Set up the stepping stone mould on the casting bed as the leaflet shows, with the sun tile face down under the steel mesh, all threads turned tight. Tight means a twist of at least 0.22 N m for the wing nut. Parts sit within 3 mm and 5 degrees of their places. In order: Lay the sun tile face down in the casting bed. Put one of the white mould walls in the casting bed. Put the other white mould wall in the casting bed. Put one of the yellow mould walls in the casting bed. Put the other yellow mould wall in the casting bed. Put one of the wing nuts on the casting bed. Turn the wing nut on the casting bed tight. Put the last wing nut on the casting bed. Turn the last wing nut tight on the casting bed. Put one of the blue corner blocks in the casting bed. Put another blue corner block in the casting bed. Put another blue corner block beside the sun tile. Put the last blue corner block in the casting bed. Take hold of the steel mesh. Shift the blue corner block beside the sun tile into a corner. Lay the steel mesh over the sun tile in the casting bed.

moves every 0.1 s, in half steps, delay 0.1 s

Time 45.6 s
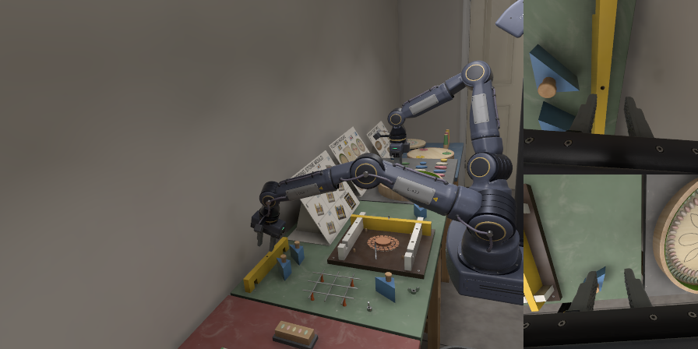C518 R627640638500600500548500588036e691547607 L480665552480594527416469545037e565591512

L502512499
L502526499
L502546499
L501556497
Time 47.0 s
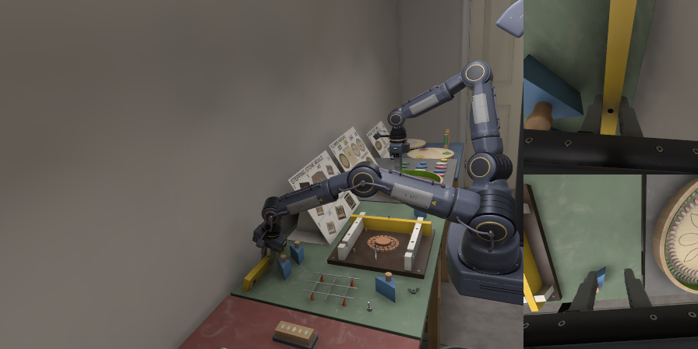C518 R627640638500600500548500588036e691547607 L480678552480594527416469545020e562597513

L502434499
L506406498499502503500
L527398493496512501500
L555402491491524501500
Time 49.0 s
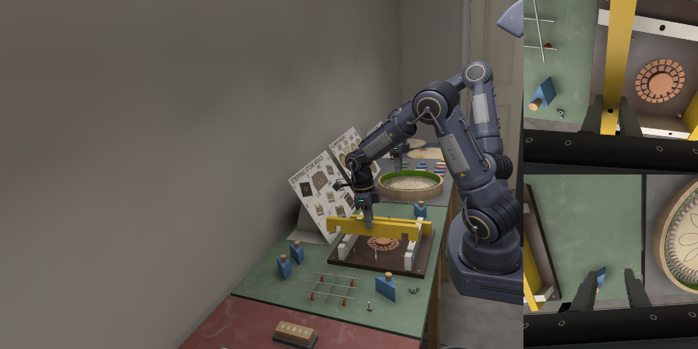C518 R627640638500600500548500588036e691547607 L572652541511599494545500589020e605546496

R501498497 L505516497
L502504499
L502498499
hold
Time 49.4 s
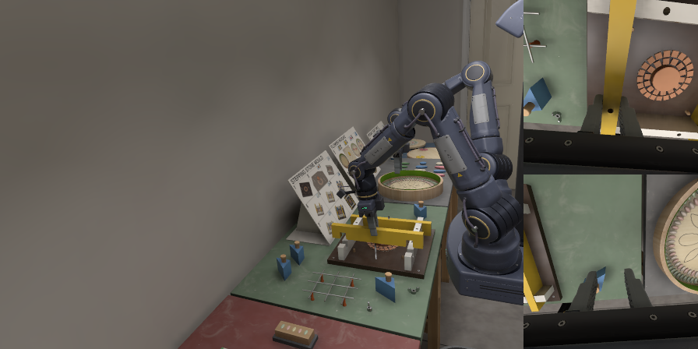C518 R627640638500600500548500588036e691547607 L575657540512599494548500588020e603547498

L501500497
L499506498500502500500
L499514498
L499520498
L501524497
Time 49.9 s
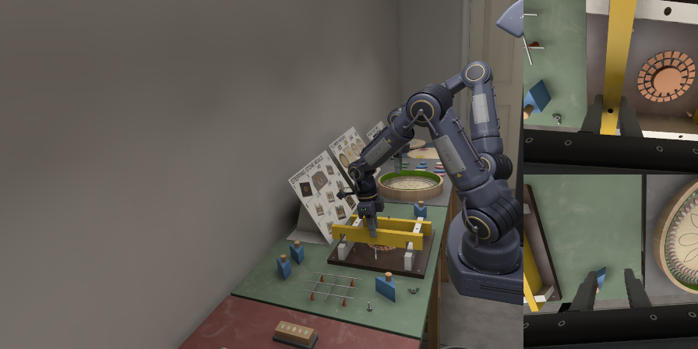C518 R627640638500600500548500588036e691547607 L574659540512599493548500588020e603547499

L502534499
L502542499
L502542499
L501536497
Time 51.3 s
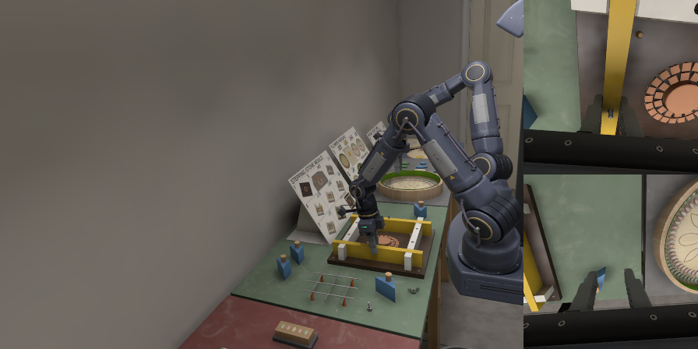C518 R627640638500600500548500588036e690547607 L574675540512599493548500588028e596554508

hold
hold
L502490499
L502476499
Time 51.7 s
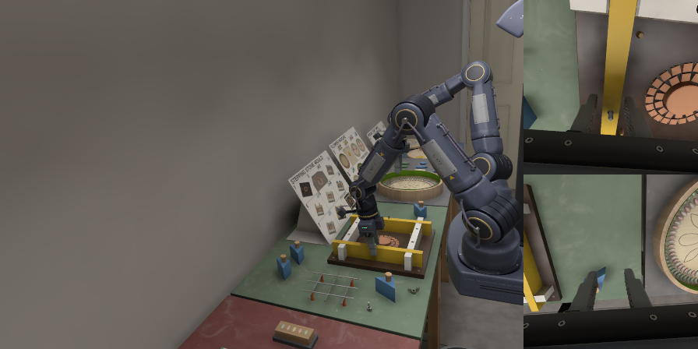C518 R627640638500600500548500588036e691547607 L574675540513599493548500588036e596553508

L501452497
L501420497
L495408482501496504500
L483418451501490512500
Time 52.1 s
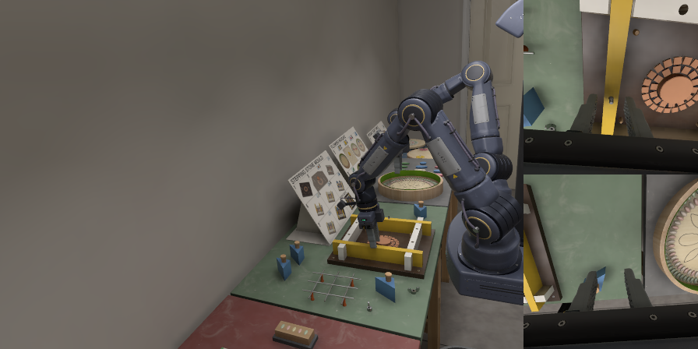C518 R627640638500600500548500588036e691547607 L574662540512599494548500588036e602547499

L472450417503484518516
L463494397503478522500
L459524387504476524500
L459532385505476525500
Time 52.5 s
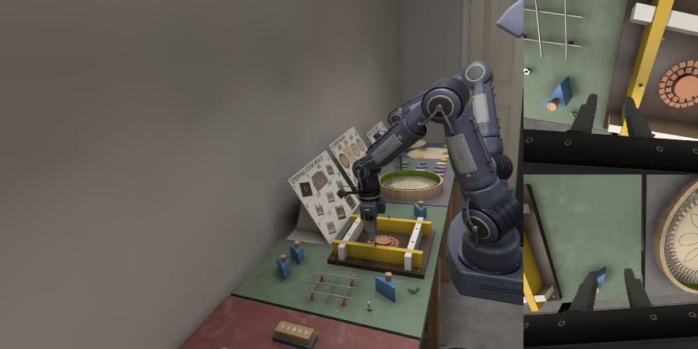C518 R627640638500600500548500588036e690547607 L567655522499600496536504593036e609543483

L458534383505476525500
L457534381508476526500
L460532386508476526500
L464528396509478523500
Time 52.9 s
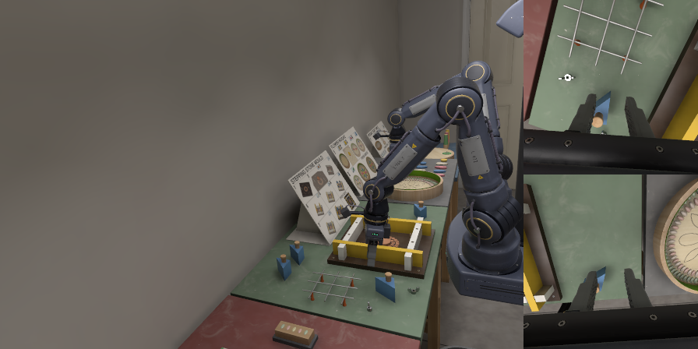C518 R627640638500600500548500588036e690547607 L558663497481598500518503598052e611543473

L470520418507484517500
L480514443504490512500
L488508469503494508500
L495502486
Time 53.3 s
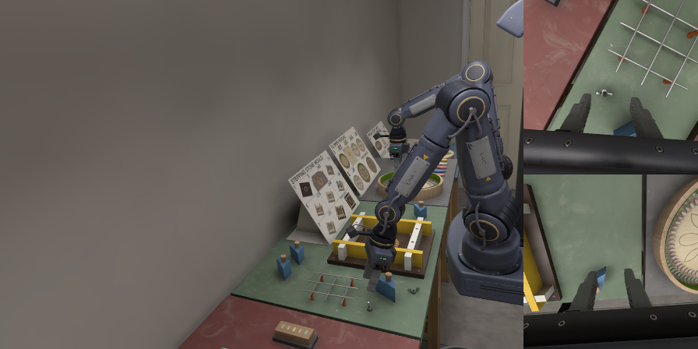C518 R627640638500600500548500588036e690547607 L553667482470595502507500600052e609544470

hold
hold
hold
hold
hold
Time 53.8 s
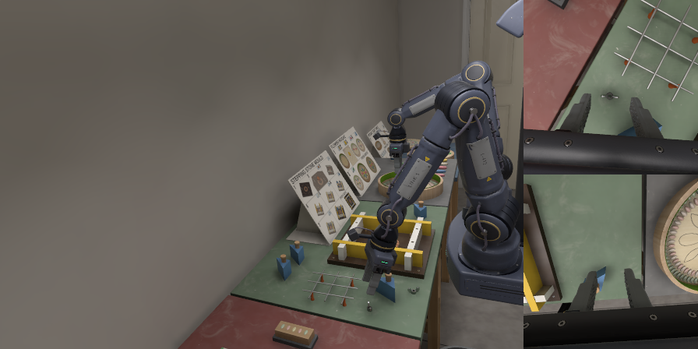C518 R627640638500600500548500588036e690547607 L552667481469595502506499600052e609544470

L503500501
hold
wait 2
L500510500
L499522498
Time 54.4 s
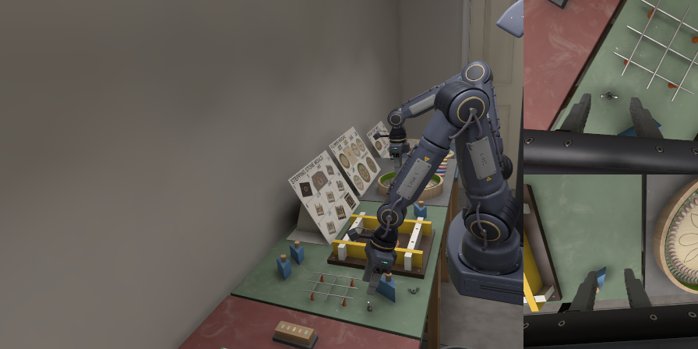C518 R627640638500600500548500588036e690547607 L552667482469595502506499600052e608544471

L499540498500502500500
L502554499
L503558498
L503554498
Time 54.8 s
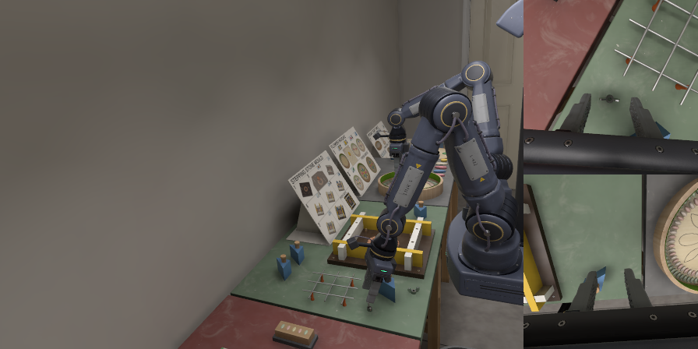C518 R627640638500600500548500588036e690547607 L552675482469595503507500600052e599547475

L502540499
L502526499500500500460
L502512499500500500460
L502502499500500500460
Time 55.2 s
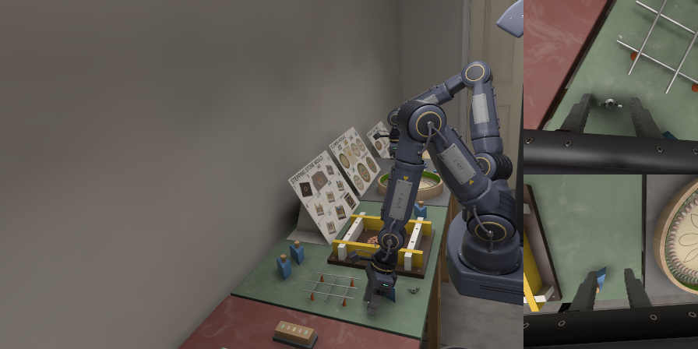C518 R627640638500600500548500588036e690547607 L552685481470595502507500600052e589553481

hold
L502498499500500500460
hold
L500498500
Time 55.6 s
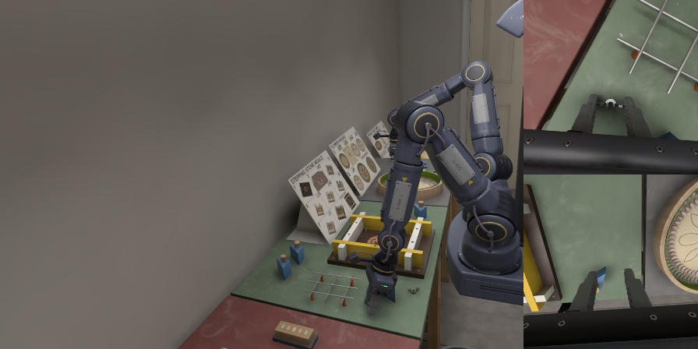C518 R627640638500600500548500588036e690547607 L552685481470595502507500600034e589553480

L501486502
L502470503
L507448514500498500500
L513432530500494500500
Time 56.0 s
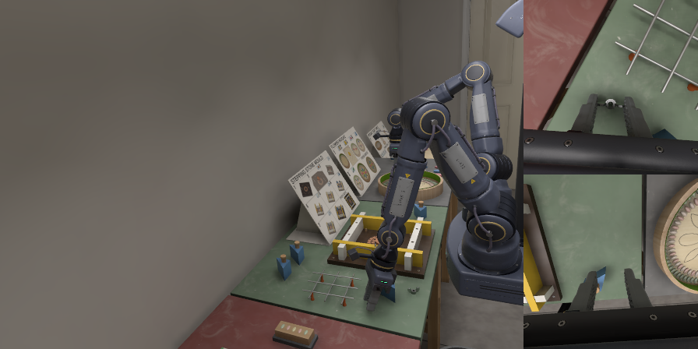C518 R627640638500600500548500588036e690547607 L552679483470595502507500600034e596549479

L522440553500490500500
L528456573500488500500e562476554
L533468589498486501500e555484569
L538472600500486500500e558488574
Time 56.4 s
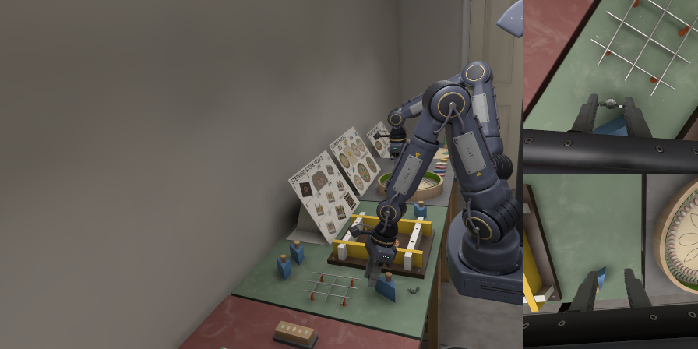C518 R627640638500600500548500588036e690547607 L557669495469595500499500600034e607544485

L540472604500484500500e561494574
L541472608500484500500
L542474607500484500500
L542474607502484499500
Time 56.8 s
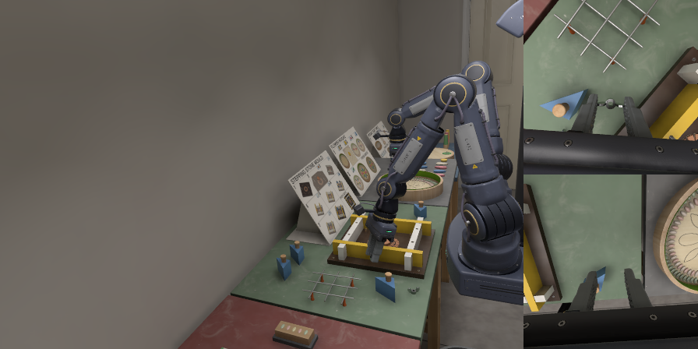C518 R627640638500600500548500588036e690547607 L566663520469595495486501599034e624542504

L537480599503484501500
L533490589503486501500
L525504565500490500500
L514516531
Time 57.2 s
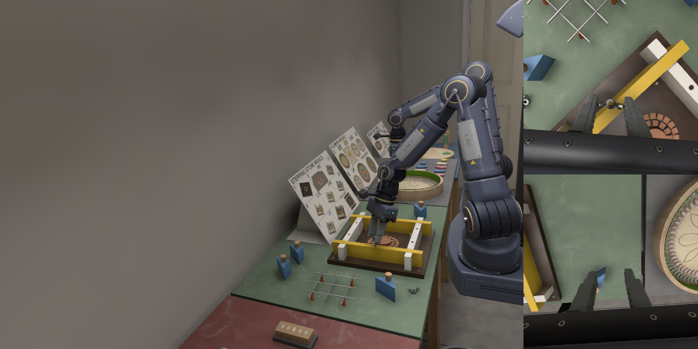C518 R627640638500600500548500588036e690547607 L573661538470595493476500597034e631544513

L506516508
L502508499
hold
hold
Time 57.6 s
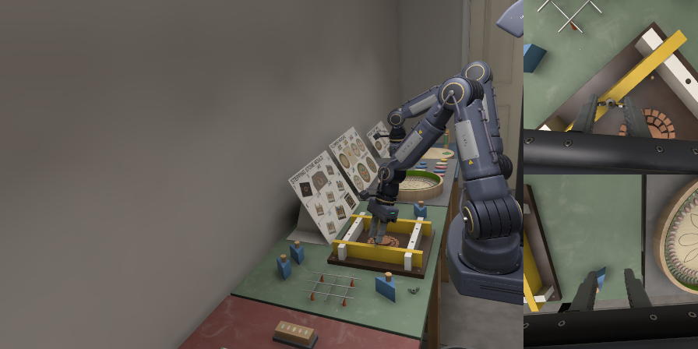C518 R627640638500600500548500588036e690547607 L574663540470595492475500597034e632546518

hold
hold
L498498497
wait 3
L503504498503500501500
L504510499506500501500
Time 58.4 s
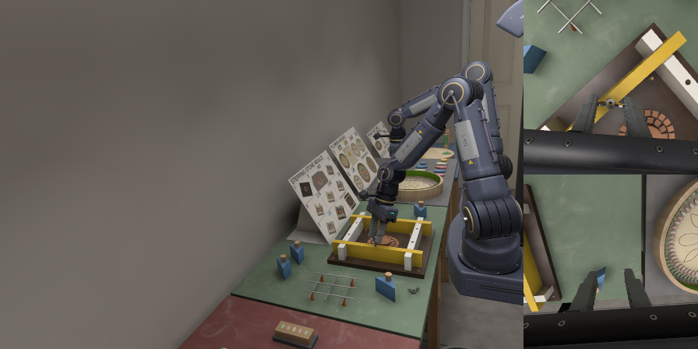C518 R627640638500600500548500588036e690547607 L573663540470595492475500597034e632546517

L503512498506500501500
L502510499
L502510499
L502510499500502500500
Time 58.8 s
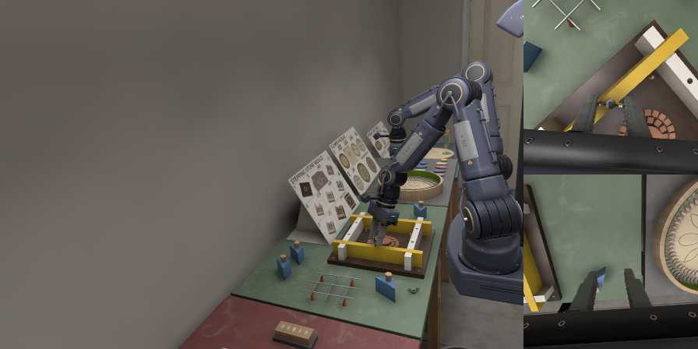C518 R627640638500600500548500588036e690547607 L574666540469595495475497597034e631547519

L502508499500514500500
L502502499500532500500
L502500499502560499500
L502500499502582499500
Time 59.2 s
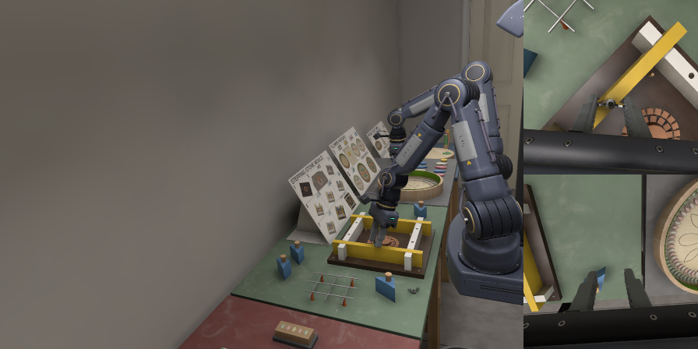C518 R627640638500600500548500588036e690547607 L574667540469595498486497599034e629547517

L504500499502596499500
L504500499500596500500
L503500498500564500500
hold
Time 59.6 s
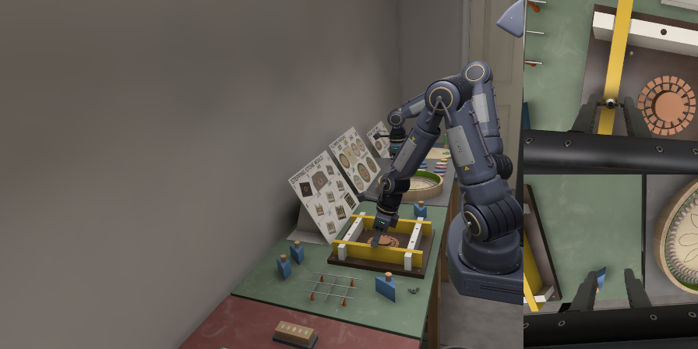C518 R627640638500600500548500588036e690547607 L574667541474595518549497587034e615543501

L503500498500504500500
hold
L503500498500500500512
hold
hold
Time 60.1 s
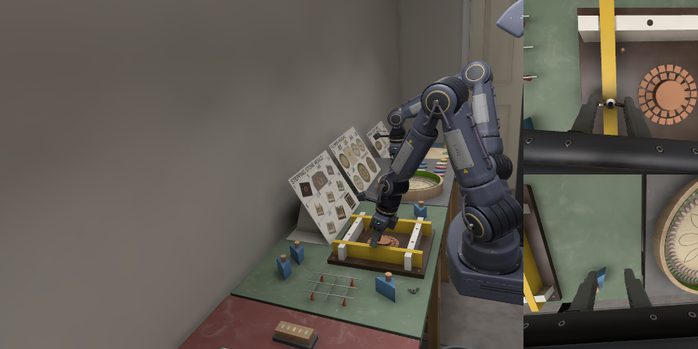C518 R627640638500600500548500588036e690547607 L574667541476595520558497581034e612544498

hold
hold
hold
L499498498499500498500
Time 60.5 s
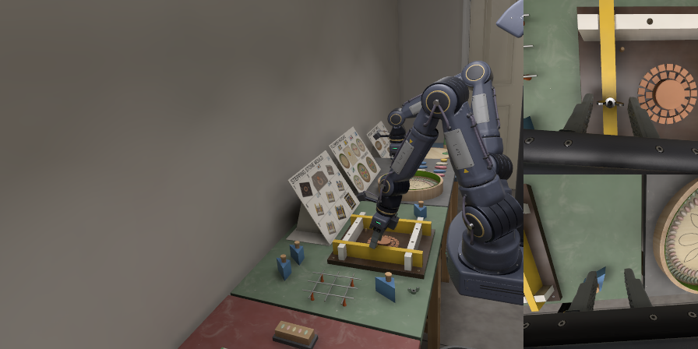C518 R627640638500600500548500588036e690547607 L574667541476595520558497581046e612544498

L501498497495500493500
L502496499489500488500
L501494497480500478500
L502492496475500471500
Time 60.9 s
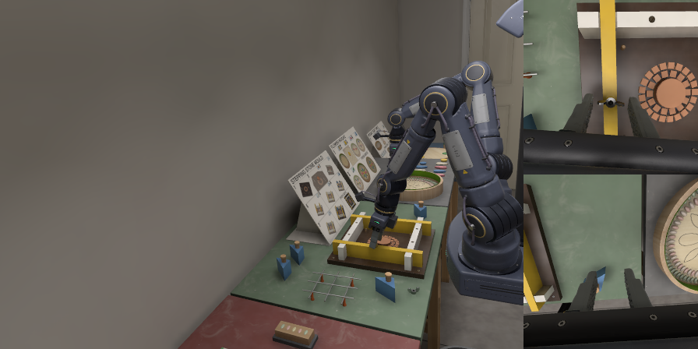C518 R627640638500600500548500588036e690547607 L574667541482597514558498582046e608545496

L503492498479500473500
L502494499485500481500
L489496505
L479498515498500497500
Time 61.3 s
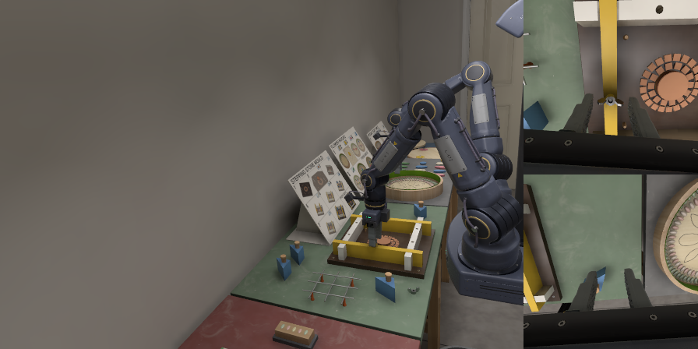C518 R627640638500600500548500588036e690547607 L574665541499600501558500582046e603547498

L484500526
L499500534
L519498535
L532498529
